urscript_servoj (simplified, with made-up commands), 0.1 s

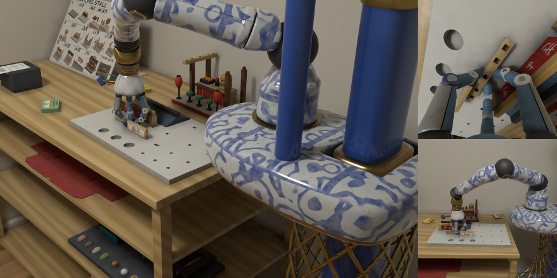R joints -44 70 -56 90 67 58 58, 570 75 34, 0 0 -100, -3 -100 0, 21, tips 0 -18 147, 16 10 147, -16 10 146. Torso joints 591. Base. Camera -598 903 647, 64 -64 -43, -70 -72 1
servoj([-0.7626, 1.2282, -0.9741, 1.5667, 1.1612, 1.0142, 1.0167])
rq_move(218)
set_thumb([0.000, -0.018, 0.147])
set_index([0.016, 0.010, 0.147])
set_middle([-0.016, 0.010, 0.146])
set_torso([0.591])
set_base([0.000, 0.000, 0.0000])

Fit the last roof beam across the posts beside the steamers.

servoj([-0.7710, 1.1957, -0.9929, 1.5767, 1.1342, 1.0347, 1.0250])
rq_move(244)
set_thumb([0.000, -0.010, 0.143])
set_index([0.013, 0.005, 0.145])
set_middle([-0.013, 0.004, 0.144])
set_base([0.000, 0.000, -0.0001])
